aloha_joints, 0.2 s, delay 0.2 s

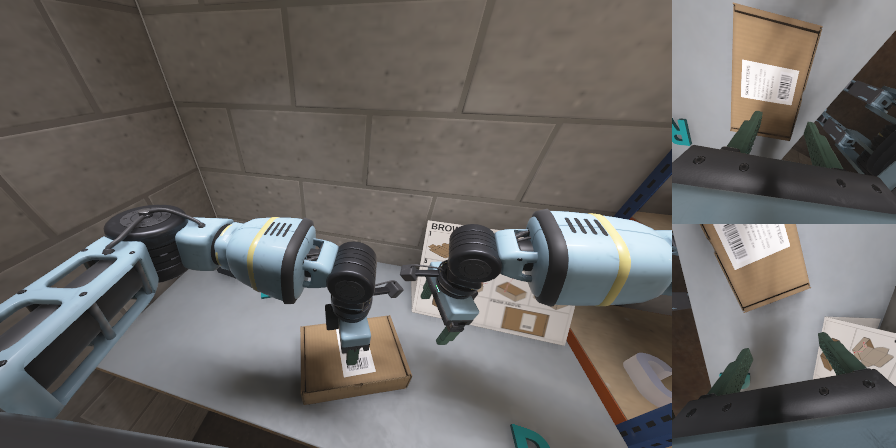R joints 108 41 -111 116 86 -71 -24, 405 -172 206, 10 2 -100, 98 14 10, 92. L joints 93 17 -96 111 84 -85 18, 333 11 194, 0 0 -100, -97 -23 0, 60. Torso joints 518. Base. Camera 98 10 659, 81 9 -58, 11 -99 0
[1.626, 0.289, -1.673, 1.940, 1.460, -1.480, 0.316, 0.54, 1.883, 0.720, -1.942, 2.021, 1.501, -1.239, -0.415, 0.84, 0.518, 0.000, 0.000, 0.000]

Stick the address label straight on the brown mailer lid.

[1.631, 0.291, -1.667, 1.948, 1.470, -1.487, 0.321, 0.54, 1.883, 0.718, -1.942, 2.020, 1.503, -1.240, -0.415, 0.84, 0.518, 0.000, 0.000, 0.000]
